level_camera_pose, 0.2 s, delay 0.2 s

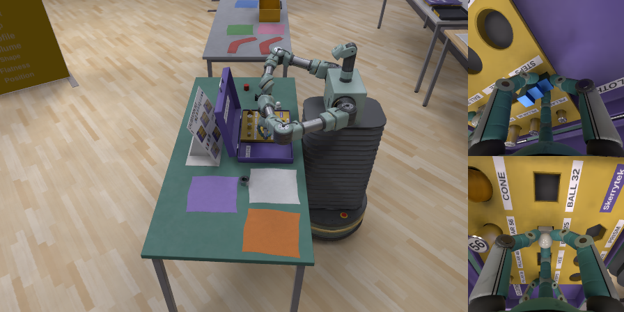R 154 1297 1843, 2 100 1, 85 0 -53, 19, tips 0 -18 146, 15 8 146, -15 8 146. L 141 1309 1675, 1 100 2, -10 2 -100, 23, tips 0 16 146, 18 -12 147, -17 -10 147. Base. Camera 1354, -2 66 75, 100 4 0
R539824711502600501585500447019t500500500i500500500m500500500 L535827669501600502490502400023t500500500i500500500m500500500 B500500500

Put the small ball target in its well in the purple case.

R539824711502600501585499447032t500493500i508504501m494504500 L535827669501600502490502401037t500510500i507496500m493496500
